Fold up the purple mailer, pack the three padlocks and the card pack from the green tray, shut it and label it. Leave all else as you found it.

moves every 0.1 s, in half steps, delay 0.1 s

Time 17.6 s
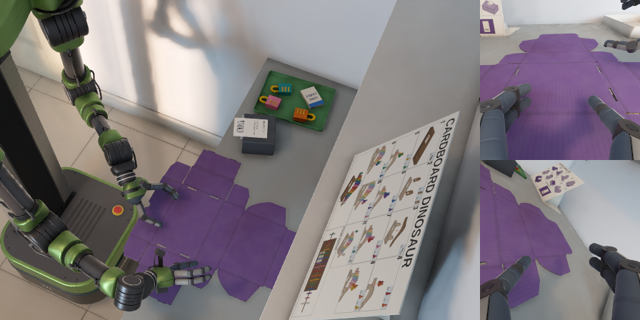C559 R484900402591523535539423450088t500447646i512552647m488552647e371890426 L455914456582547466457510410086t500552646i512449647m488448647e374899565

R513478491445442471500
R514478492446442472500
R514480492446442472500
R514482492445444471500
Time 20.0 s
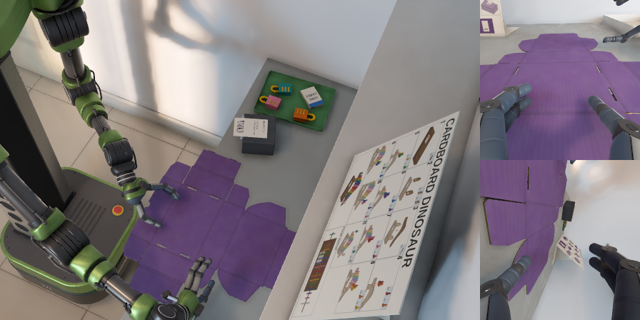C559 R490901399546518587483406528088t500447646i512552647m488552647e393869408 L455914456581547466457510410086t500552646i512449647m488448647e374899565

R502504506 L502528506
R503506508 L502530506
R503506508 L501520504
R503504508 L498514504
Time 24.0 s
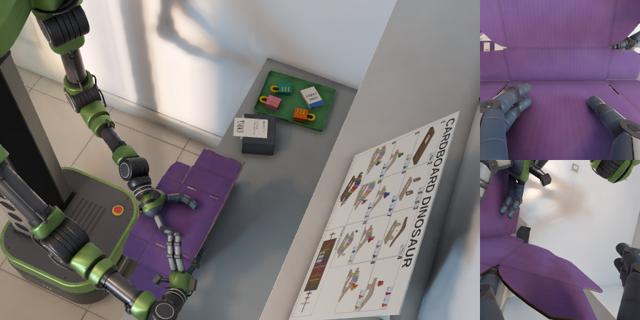C559 R475884416514477596460410484126t500405632i512589637m488589637e391873411 L471919451590521461458510410087t500553645i512449647m488449646e377900558

R460488516504498495500t500500499m500504497
R459492522499500498500 Lt500500501
R460498526494502502500t500499499
R464504528489504505500
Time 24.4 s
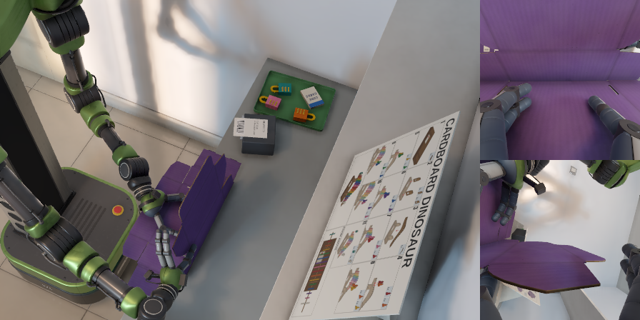C559 R469883419514476596458411484126t500406633i512592635m488592634e386878414 L470919451590521461458510410087t500553646i512449647m488449646e377900558

R468508530487508509500
R473508531484510512500
R481510531483514514500t500499499
R485510528482514513500t500500501i500500501m500499501
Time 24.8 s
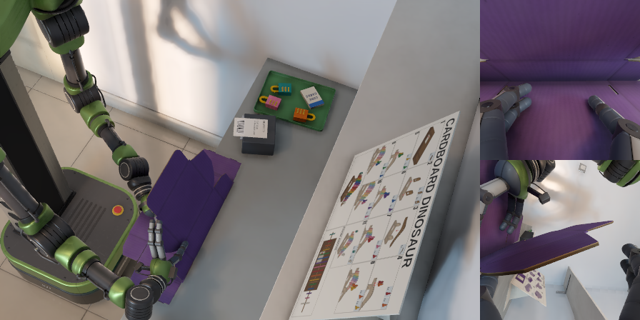C559 R463884424520486597462408495126t500407633i512592635m488592634e378885420 L470919451590521461458510410087t500553646i512449647m488449646e377900558

R489512525482514513500
R490514524484514512500t500501501i500498501m500498501
R493516525484516512500t500504502i500496502m500496502 Lt500500499m500502501
R492514520485514510500t500501500i500499500m500499500
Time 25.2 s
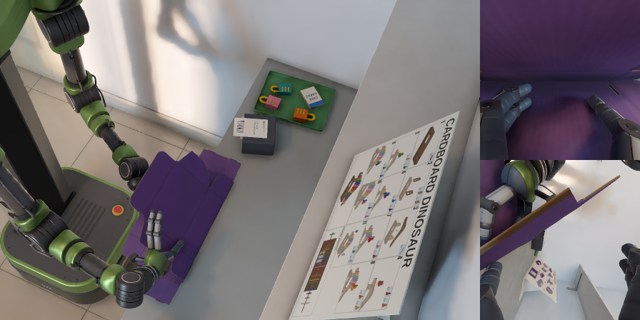C559 R462886429530499595468406509126t500408635i512591636m488591635e372890426 L470919451590521461458510410087t500553646i512449647m488449646e377900558

R493510515
R499502498507494503500t500497499
R507490473527478493500t500496498m500501500 L500512503504498502500
R519482452538468485500 Lm500502500
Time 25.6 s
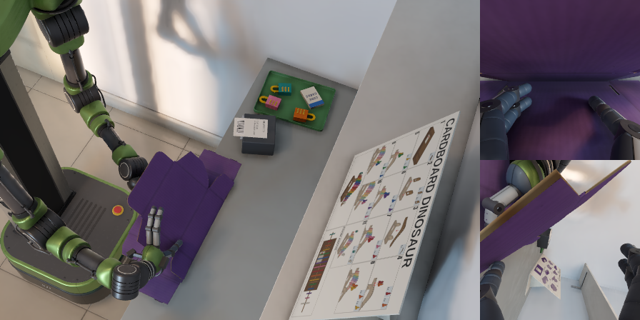C559 R462887429530500595468406510126t500410636i512590635m488591635e372890426 L470919451590521461459510410087t500553645i512449647m488449647e378900558

R531480443540470481500
R542482448533478484500t500497498 Lt500499501
R549486458523488491500
R551490468512496499500
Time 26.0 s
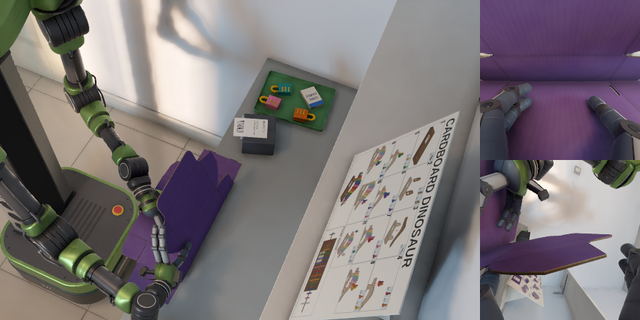C559 R467884420514478596459410485126t500407634i512591635m488591635e382882417 L470919451590521461459510409087t500553645i512449647m488449647e377900558

R546494482501500504500
R540498491493500507500t500501500 Lm500501499
R536502496489500508500
R535504497487502507500
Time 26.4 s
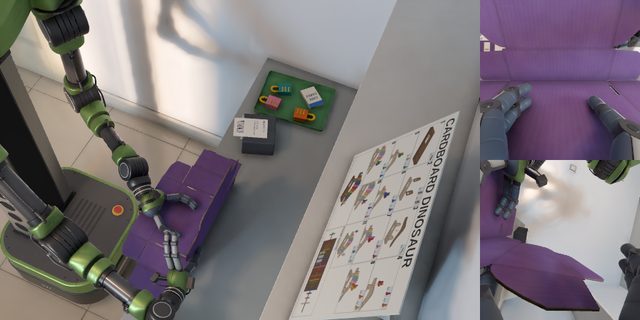C559 R475883417513477596461409484126t500407633i512591635m488591636e391873411 L470919451590521461459510410087t500553646i512449647m488449647e377900559

R533506498486502505500t500501501
R532510499486502505500
R532512499486502505500
R524514500488502504500
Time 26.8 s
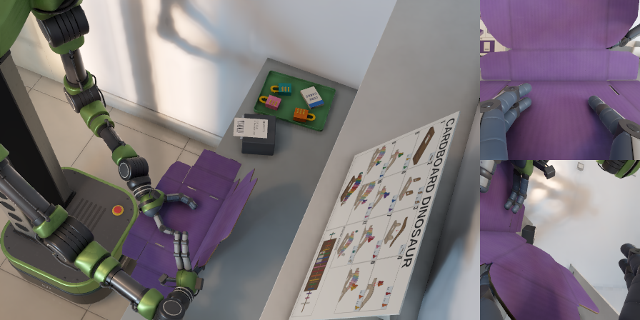C559 R481885416515485598464407491126t500408634i512591635m488591636e396867409 L470919451590521461458510410087t500553646i512449647m488449646e377900559

hold
hold
Lm500501501
hold
hold
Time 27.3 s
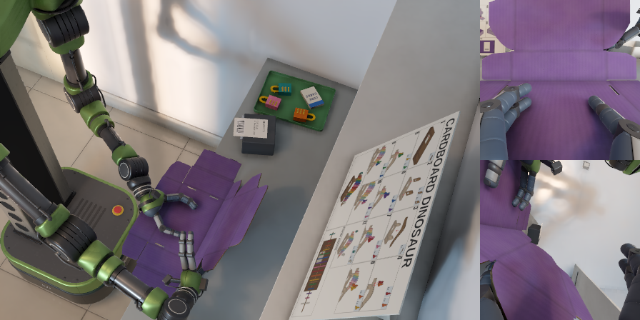C559 R484886416516490598465406496126t500408634i512591635m488591636e399864409 L470919451590521461459510410087t500553646i512449647m488449647e377900559

R487492468t500505504i500496503m500495504 L486490515509502496500t500508500i500492499m500493500
R474484433 L471468528517508490500t500514500i500488500m500487500
R462480412t500506504m500494504 L449458546529514479500t500514500m500487500
R457480420t500509506i500493505m500491506 L440460558538518470500t500508500m500494500
